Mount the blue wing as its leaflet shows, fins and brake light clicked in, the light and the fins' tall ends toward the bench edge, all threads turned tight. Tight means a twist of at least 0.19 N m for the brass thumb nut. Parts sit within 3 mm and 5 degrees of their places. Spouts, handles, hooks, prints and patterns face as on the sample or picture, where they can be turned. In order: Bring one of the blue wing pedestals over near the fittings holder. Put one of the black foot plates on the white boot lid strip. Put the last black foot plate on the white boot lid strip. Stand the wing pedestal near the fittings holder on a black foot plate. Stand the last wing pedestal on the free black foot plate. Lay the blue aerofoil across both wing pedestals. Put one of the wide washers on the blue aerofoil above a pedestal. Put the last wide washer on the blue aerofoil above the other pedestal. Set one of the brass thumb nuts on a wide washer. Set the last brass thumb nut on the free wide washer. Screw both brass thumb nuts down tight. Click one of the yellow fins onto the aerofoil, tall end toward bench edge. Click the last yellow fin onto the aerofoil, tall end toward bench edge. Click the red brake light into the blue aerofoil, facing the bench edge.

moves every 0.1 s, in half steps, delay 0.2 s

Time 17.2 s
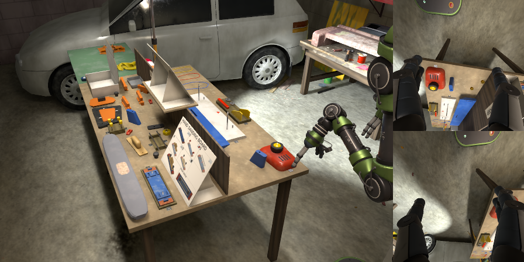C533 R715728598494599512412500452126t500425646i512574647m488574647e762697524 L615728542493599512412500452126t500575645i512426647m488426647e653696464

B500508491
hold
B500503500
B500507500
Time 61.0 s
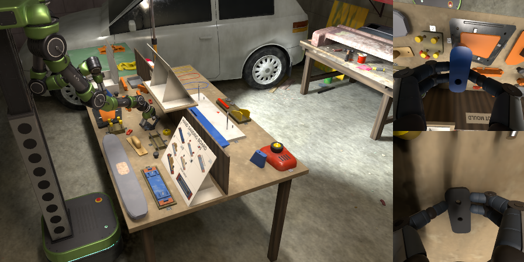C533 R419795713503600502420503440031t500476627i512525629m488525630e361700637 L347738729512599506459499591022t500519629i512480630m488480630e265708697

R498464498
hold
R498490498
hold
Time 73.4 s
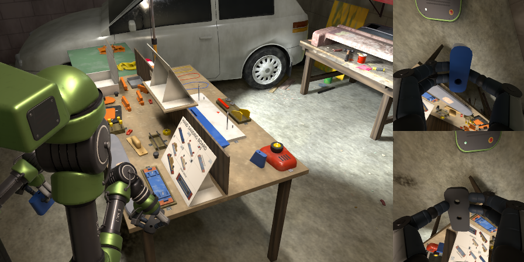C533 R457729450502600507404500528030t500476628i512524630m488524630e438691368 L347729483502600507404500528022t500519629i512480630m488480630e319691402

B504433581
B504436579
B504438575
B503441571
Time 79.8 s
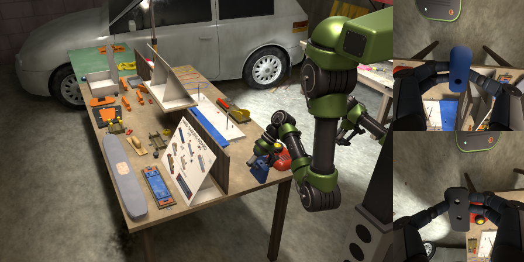C533 R670729575497600507409500459030t500476628i512524631m488524630e708691499 L565729528497600506409500460022t500519629i512480630m488480630e596691449

B499453500
B500457500
B500460499
B500463499
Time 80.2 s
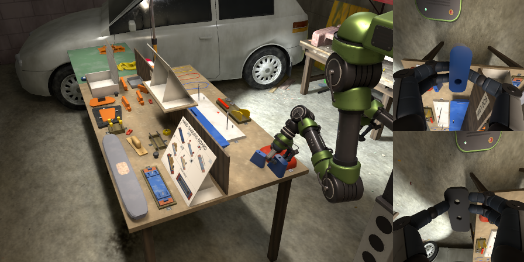C533 R690729583497600507409500459030t500476628i512524631m488524630e729691507 L585729537497600506409499460022t500519629i512480630m488480630e616691457

B500467500
B500472500
B499476500
B499481500
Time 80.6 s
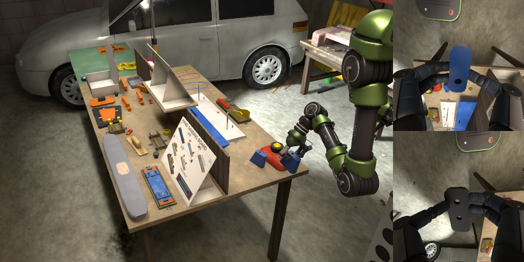C533 R705729590497600507409500459030t500476628i512524631m488524630e743691513 L600729543497600506408499460022t500519629i512480630m488480630e631691464

B500485500
B500489499
Ri500492497m500491497 B500493500
hold
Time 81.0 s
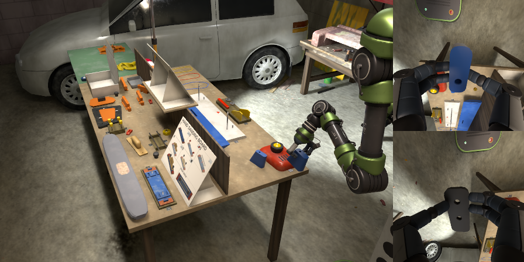C533 R713729593497600507409500459030t500476628i512524631m488524630e751691517 L608729547497600506408499460022t500519629i512480630m488480630e639691467

B500497504
B500492510
B501485518
B501479525
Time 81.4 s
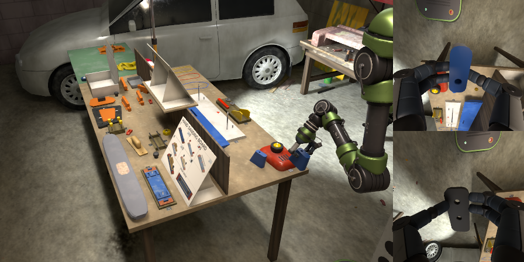C533 R714729594497600507409500459030t500476628i512524630m488524630e753691518 L609729547497600506409500460022t500519629i512480630m488480630e641691468

B501473531
B501468537
B502463543
B502459550
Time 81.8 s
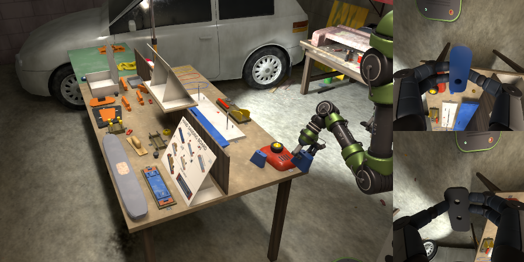C533 R714729598497600507412501453030t500476628i512524630m488524630e759691525 L613729545497600506412500453022t500519629i512480630m488480630e650691468

B503455555
B504451560
B504446565
B504443569
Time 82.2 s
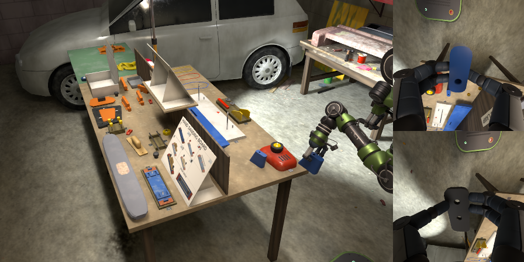C533 R715729608496600506419500441030t500476628i512524630m488524630e769691542 L622729540496600506419500441022t500519629i512480630m488480630e670691469

B505439573
B506437576
B506434580
B506432582
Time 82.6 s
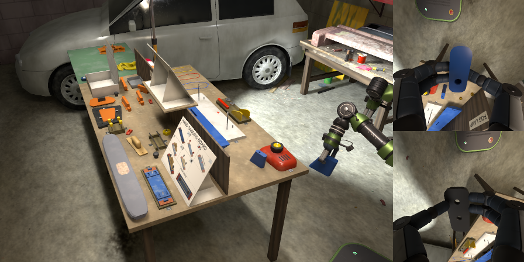C533 R713729622495600505433500426030t500476628i512524630m488524630e779691568 L636729537495600505433500426022t500519629i512480630m488480630e696691477

B506431584
B506430585
B506429586
B506428586
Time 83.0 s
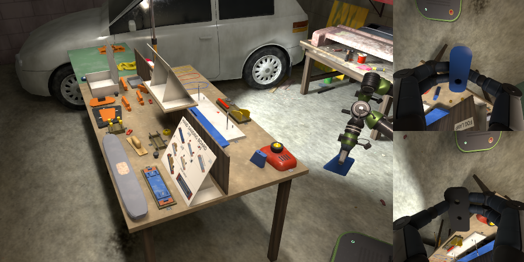C533 R707729638494600504453500412030t500476628i512524630m488524630e784691602 L652729537494600503452500412022t500519629i512480630m488480630e726691493

B507429586
B507430585
B506431583
B506433581
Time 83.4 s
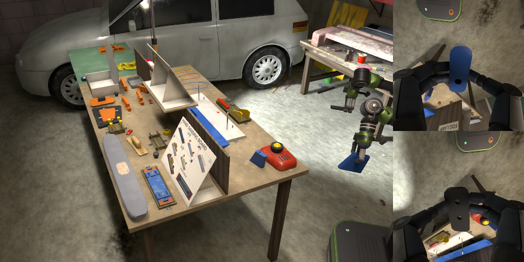C533 R697729652493600502477500403030t500476628i512524630m488524630e780691637 L670728540493600501476500403022t500519629i512480630m488480630e751691517

B506435579
B505437576
B504440573
B504443569
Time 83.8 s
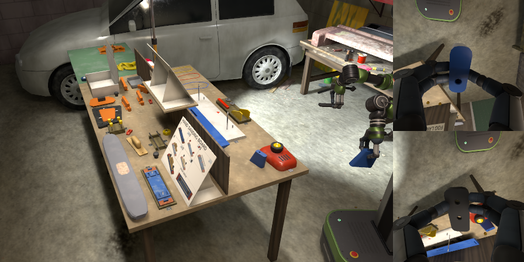C533 R683729663493600500501500400030t500476628i512524630m488524630e768691668 L684728548493600500500500400022t500519629i512480630m488480630e769691545

B504447564
B504451559
B503455554
B502460549
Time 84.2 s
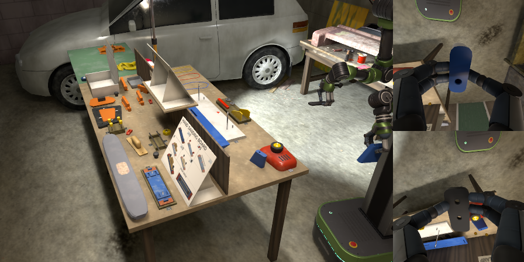C533 R670729670493600499521500402030t500476628i512524630m488524630e753691692 L695728557493600498521500402022t500519629i512480630m488480630e779691571

B502465543
B502470536
B501475530
B500480524
